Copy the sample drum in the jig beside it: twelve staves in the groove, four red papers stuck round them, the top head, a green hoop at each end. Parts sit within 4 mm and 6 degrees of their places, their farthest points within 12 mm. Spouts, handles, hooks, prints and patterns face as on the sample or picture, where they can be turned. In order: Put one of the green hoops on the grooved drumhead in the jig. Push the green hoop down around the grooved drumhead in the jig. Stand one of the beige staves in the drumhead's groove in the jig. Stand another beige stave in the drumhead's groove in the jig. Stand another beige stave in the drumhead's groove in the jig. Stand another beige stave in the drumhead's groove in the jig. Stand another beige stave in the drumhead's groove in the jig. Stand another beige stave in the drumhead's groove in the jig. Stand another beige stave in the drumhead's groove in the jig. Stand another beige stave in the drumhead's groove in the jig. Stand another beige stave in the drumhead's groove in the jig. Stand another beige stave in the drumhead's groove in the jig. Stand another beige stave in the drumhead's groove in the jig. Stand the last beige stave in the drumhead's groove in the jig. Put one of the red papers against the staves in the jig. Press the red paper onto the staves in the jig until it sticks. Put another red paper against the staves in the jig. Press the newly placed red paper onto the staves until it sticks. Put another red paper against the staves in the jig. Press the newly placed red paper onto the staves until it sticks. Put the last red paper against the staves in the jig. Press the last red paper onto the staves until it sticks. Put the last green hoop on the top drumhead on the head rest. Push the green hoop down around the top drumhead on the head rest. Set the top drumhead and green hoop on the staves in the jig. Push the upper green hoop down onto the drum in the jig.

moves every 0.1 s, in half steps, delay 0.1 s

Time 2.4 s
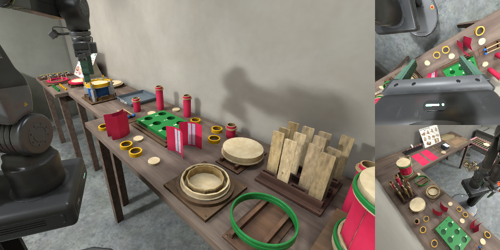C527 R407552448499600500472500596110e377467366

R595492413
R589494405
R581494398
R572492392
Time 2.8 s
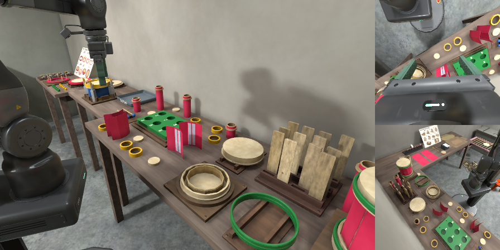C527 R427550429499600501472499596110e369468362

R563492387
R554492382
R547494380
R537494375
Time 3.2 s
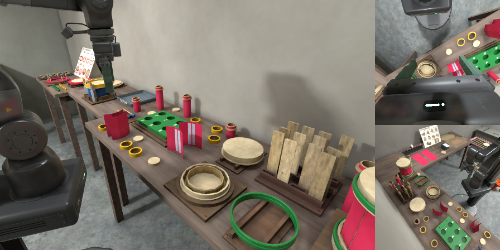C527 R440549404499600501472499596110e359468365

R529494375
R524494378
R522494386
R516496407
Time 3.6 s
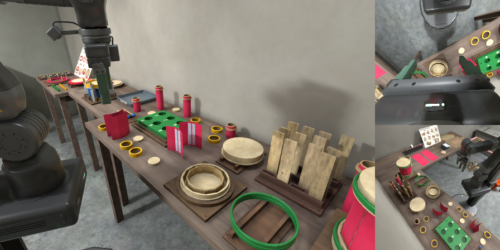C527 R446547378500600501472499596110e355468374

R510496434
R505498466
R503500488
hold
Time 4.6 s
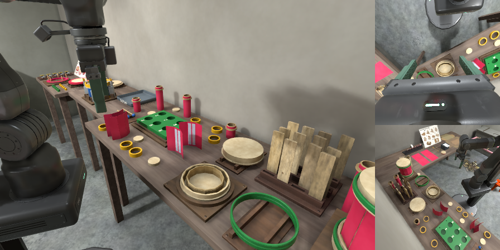C527 R448547366500600500472500596110e359468379

B515475519
B520467524
B523460530
B527454534
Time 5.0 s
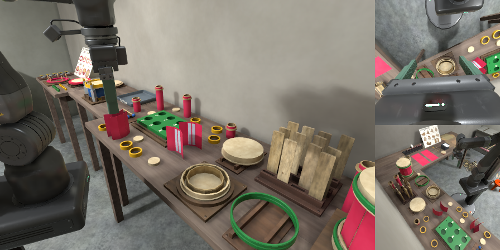C527 R456547363500600500467500594110e367468371

B530449538
B532445541
B534443543
B535442543
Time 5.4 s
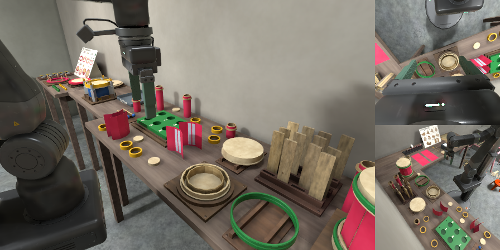C527 R476547356500600500456500590110e386468354

B535442543
B535443543
B533446541
B530449538
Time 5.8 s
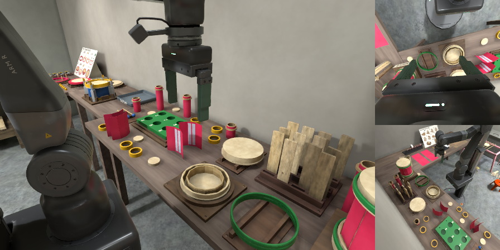C527 R500547352500600500445500583110e411468338

B527454535
B524460530
B519467525
B515474519
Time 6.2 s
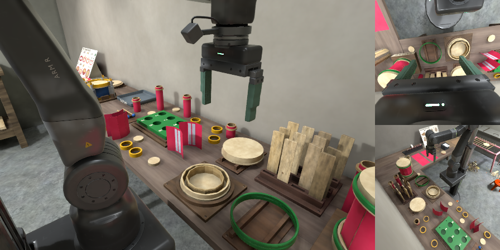C527 R520547350500600500436500577110e433467328

B510482513
B505491507
hold
hold
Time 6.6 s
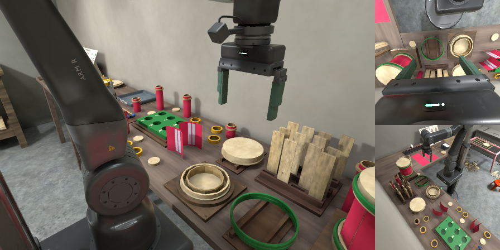C527 R528547351500600500433500574110e442468324

hold
hold
R501506502500500500460
R504532509500500500460
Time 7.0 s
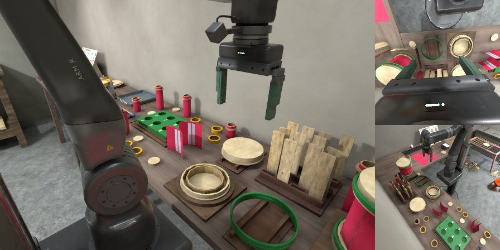C527 R527547351500600500433500574110e441468324

R509566521500500500460
R514596531500500500460
R514616537500500500460
R516626540500500500460
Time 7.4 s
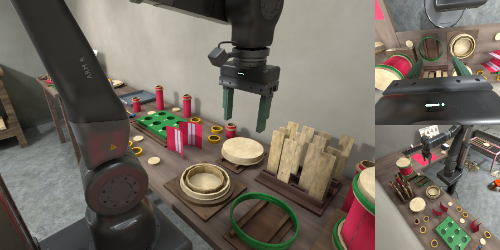C527 R529560355500600500433500574068e448466327

R516628540500500500474
R516626538
R516626538
R514624537501502498500
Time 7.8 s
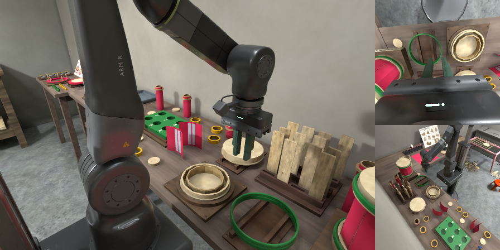C527 R532588363499600499433500574021e469466340

R512616537
R510590530
R507564521
R504532509
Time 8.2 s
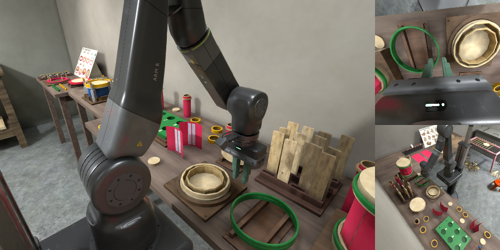C527 R535612371500600499434500575021e491473358

hold
R499500498
hold
R498504499
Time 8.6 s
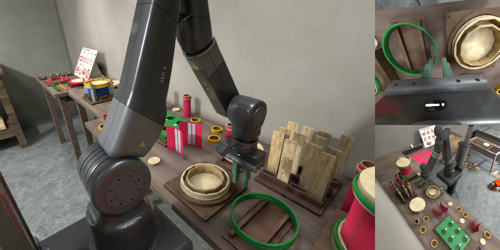C527 R536616372500600499434500575021e495475361

R497532497
R495562495
R495568495
R497556497
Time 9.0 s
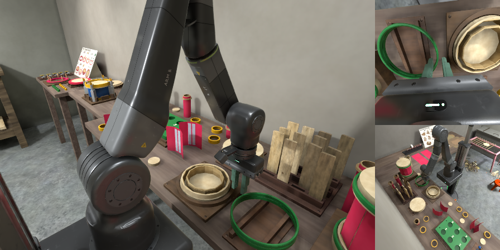C527 R535623371500600499434500575021e501479365

R496532499
hold
hold
hold
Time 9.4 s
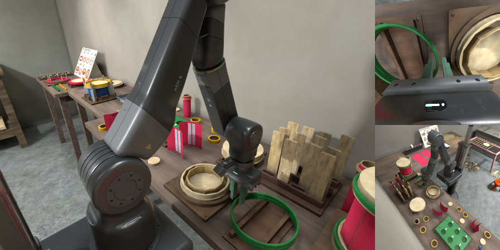C527 R535631371500600499434500575021e507484371

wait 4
R499498498
hold
hold
hold
R498500499500500500479
hold
hold
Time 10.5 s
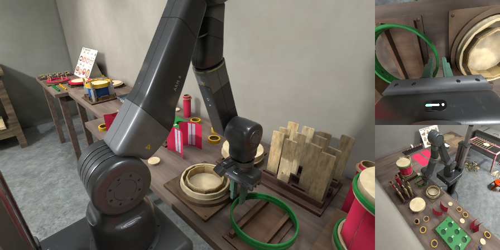C527 R535631371500600499434500575021e507484370

hold
R498498499
hold
R498494499
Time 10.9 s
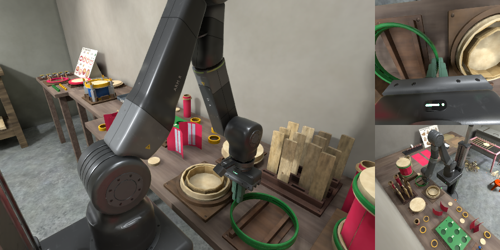C527 R535631371500600499434500575005e507484370

R498488499
R492480506
R482472518502500501500
R461470541504500501500
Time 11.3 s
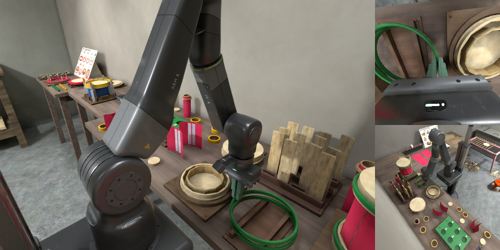C527 R534628372500600500434500575005e505482369

R437478569503500503500
R420486590505500505500
R411488600507500506500
R409486601508500509500
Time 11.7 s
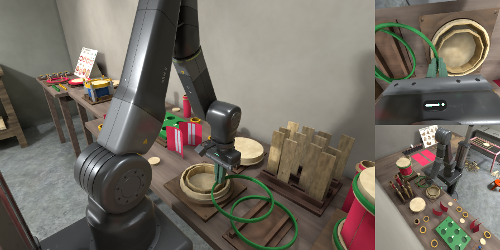C527 R520624388498600502434497575005e492479373

R411486600508500509500
R423488586507500506500
R442492567505500505500
R464494540
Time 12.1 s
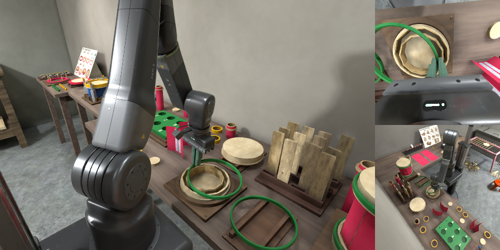C527 R502621407493600506434491575005e479478379

R485496517
hold
hold
R501500498
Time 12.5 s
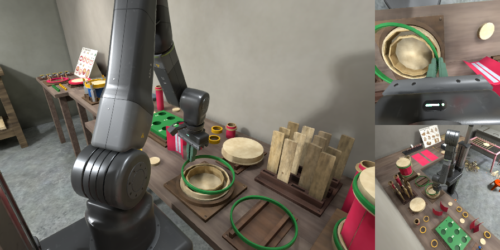C527 R499621411492599507434489575005e477478380

hold
R501500498
hold
hold
R501500498
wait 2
R495500505505500504500
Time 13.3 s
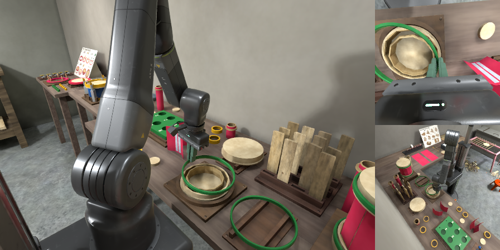C527 R499621411492599507434489575005e477478380

R488500511510500507500
R491500508512500510500
R497502503510500509500
R498506501
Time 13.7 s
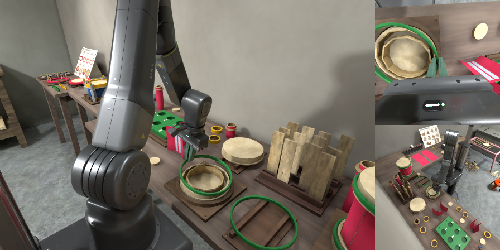C527 R498621413487598514435481574005e478478380

R495512503
R495514503499500498500
R498512501497500495500
R498506499
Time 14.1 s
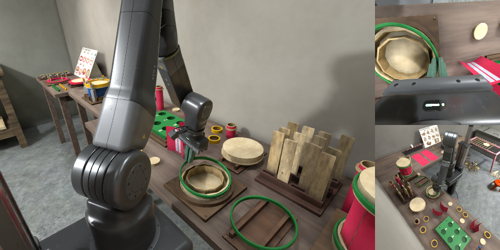C527 R497624414486598514435480574005e480479382

hold
hold
R501500498500500500510
R501500498500500500507
hold
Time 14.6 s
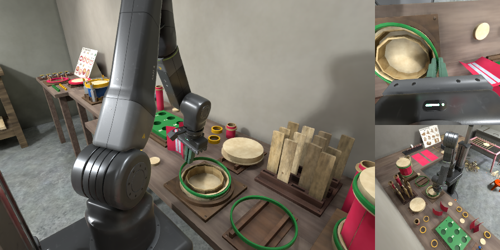C527 R497625414488598514435481574005e479480383

hold
hold
hold
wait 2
R501494498500500500540
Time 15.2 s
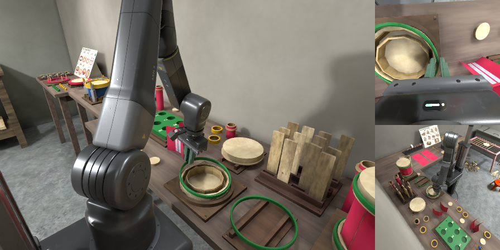C527 R497625414487598514435481574012e479480383

R501488498500500500540
R501482496500500500540
R507478491498500499540
R520484472495500496540
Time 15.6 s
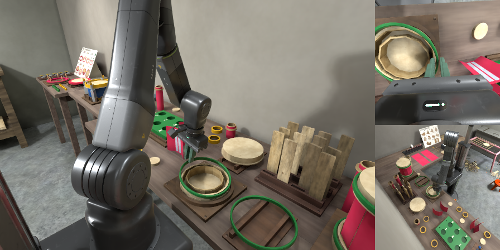C527 R498622413487598514435482574018e478479381

R538496455490500491540
R547502443487500486540
R550502439485500485540
R541500449487500488524
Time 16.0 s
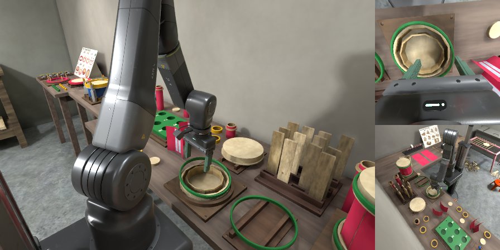C527 R506621404495600506434492575097e480477378

R529500463490500491500
R514500479
hold
hold
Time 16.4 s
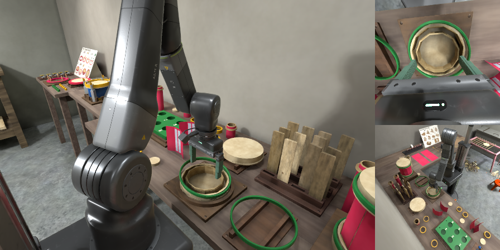C527 R511621397499600500434499575110e482477376

hold
hold
R493500509500474500500
R485498517500446500500
R478498525501426498500
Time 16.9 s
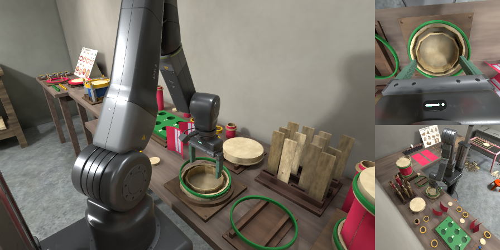C527 R511621398500600500428500570110e482477377

R475498530501412498500
R474498532500406500500
R475498530500404500500
R475498530500404500500
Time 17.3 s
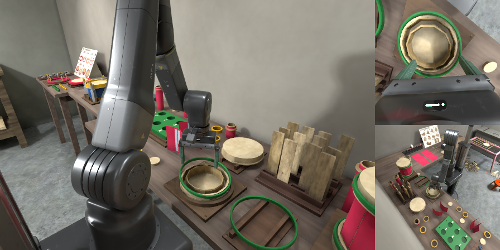C527 R506621404500600500401500514110e478478379

R477498531500408500500
R480500526500424500500
R484500518500442500500
R491508508500468500500
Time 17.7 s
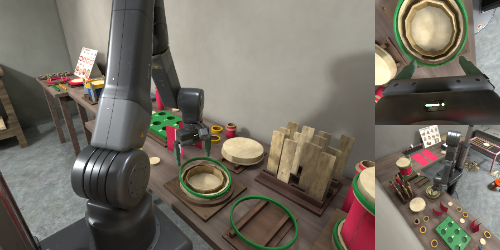C527 R501621411500600500413500450110e474478382

R498518501
R501522498
R500522500
R498522499
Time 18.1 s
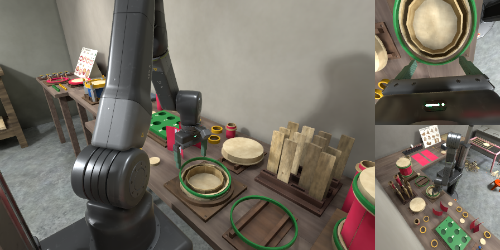C527 R500624412500600500421500438110e475480386

R498522499
R498522499
R498522499
R500524500
